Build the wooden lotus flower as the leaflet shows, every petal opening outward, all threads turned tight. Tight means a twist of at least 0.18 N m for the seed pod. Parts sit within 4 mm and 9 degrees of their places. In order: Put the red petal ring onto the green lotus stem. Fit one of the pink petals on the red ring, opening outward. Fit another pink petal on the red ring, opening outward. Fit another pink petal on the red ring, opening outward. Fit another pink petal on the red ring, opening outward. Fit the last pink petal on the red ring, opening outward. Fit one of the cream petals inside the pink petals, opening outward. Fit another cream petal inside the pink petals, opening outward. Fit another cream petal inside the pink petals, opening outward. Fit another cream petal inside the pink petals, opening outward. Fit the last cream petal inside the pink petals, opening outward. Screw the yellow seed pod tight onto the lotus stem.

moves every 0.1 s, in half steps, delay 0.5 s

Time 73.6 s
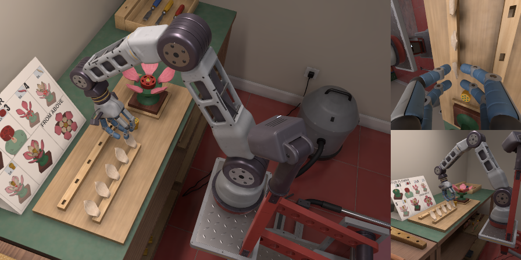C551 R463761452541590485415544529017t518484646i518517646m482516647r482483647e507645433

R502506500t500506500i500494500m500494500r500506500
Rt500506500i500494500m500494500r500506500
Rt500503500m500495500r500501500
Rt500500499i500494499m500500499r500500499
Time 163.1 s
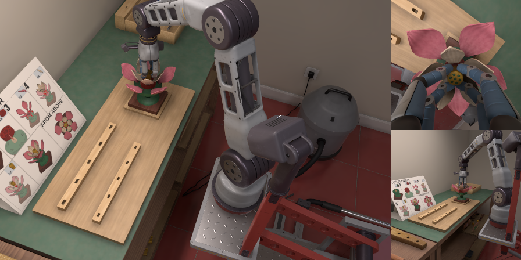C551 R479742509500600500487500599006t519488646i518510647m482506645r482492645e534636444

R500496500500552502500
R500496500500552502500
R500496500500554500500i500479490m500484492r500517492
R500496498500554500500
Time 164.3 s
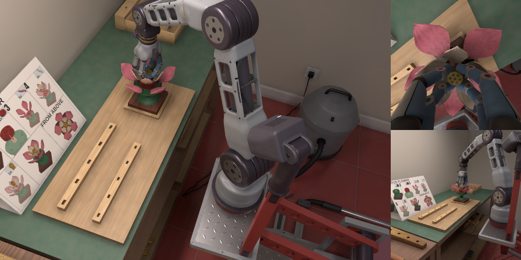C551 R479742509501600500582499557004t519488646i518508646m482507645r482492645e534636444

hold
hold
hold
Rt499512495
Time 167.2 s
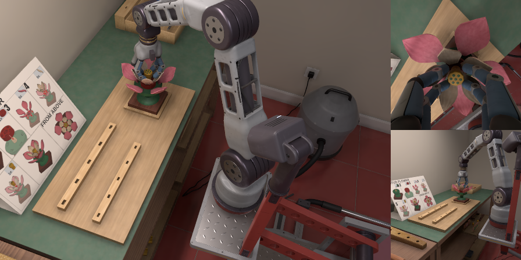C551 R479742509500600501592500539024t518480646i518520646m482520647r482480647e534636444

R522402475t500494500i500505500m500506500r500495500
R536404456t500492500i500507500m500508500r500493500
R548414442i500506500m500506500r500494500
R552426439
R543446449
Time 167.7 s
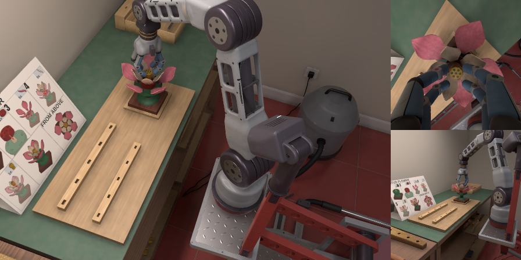C551 R479732508500600501592500539024t518480646i518520646m482520647r482480647e537634439

R530464466
R513484483
hold
R500500500
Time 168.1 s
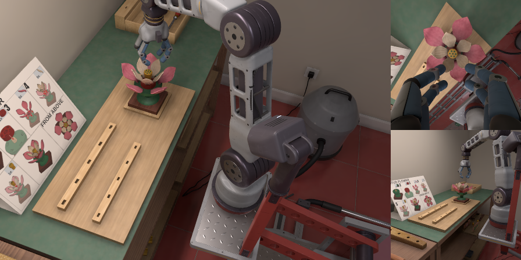C551 R487714500500600501592500539039t518472647i518527647m482527647r482473647e548629426

hold
hold
hold
hold
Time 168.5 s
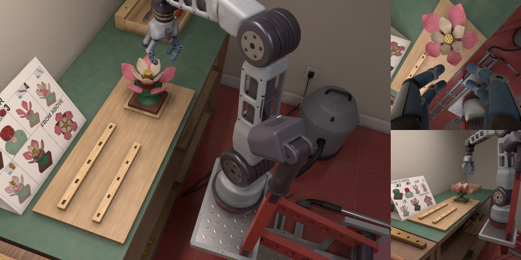C551 R492707493500600501592500539040t518472646i518528647m482528647r482472647e553628421

hold
hold
hold
hold
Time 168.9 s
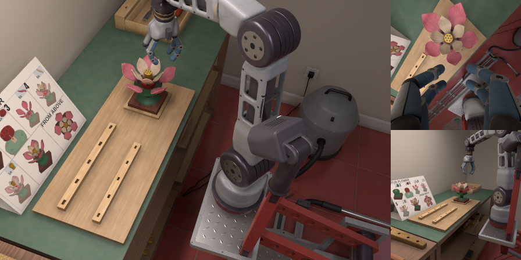C551 R492707493500600501592500539040t518472646i518528647m482528647r482472647e552628421

hold
hold
hold
hold
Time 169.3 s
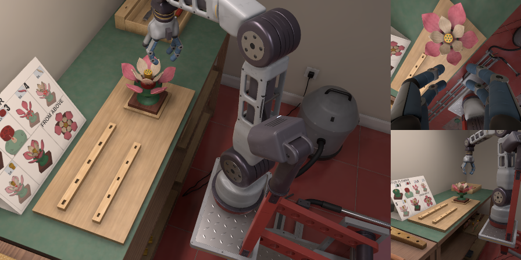C551 R492707493500600501592500539040t518472646i518528647m482528647r482472647e552628421

done
